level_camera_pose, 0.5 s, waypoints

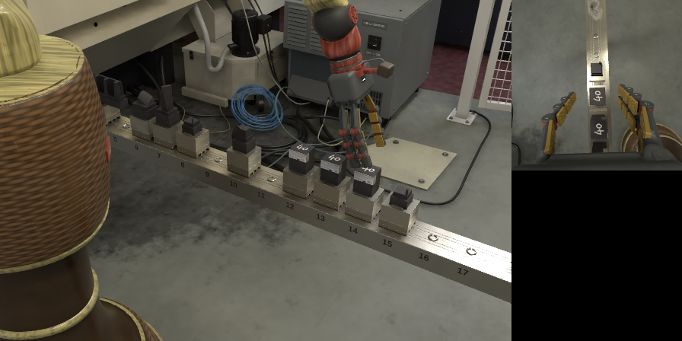R 238 615 1026, 31 93 -19, -55 1 -84, 88. Base. Camera 1378, 0 55 84, 100 0 0
R559654506531593481445501416088 B500500500

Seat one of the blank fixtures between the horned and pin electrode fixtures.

R528659527530594481445500416088
